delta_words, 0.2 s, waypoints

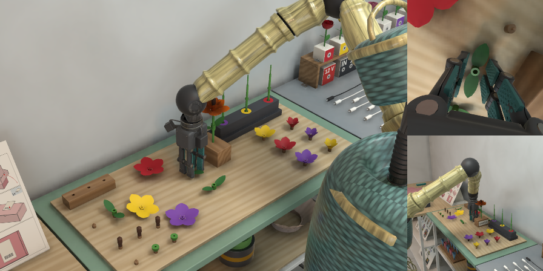R -31 1092 1420, 0 100 0, 66 0 75, 31. Base. Camera 1126, 0 57 82, 100 0 0

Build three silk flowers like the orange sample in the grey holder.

R down 1 close 2 B499500500
